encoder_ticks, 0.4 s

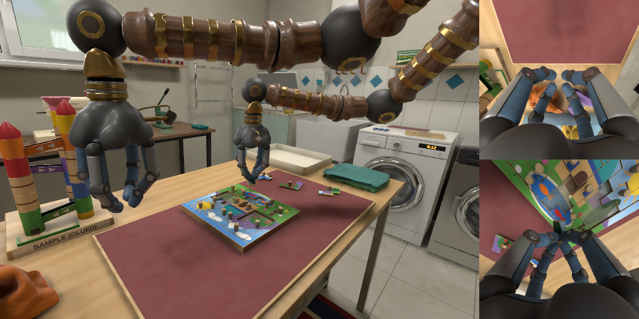R joints 48 39 -80 93 39 -100 43, 634 -205 93, -1 0 -100, 99 -11 -1, 7, tips 0 -13 178, 14 0 178, 0 13 179, -13 0 179. L joints -50 63 93 97 -63 -91 -16, 657 246 180, 0 0 -100, -84 -54 0, 22, tips 0 20 179, 21 0 179, 0 -21 179, -21 0 179. Torso joints 480. Camera 261 460 388, 51 -80 -30, -84 -54 3
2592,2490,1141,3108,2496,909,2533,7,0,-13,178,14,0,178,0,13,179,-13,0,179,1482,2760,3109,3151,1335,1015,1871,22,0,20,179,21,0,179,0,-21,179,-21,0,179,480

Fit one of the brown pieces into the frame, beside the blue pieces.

2401,2475,1300,2997,2441,916,2973,0,0,-4,173,-1,0,170,0,-2,170,1,0,170,1482,2760,3109,3152,1334,1015,1871,21,0,20,178,21,0,179,0,-21,179,-21,0,179,480
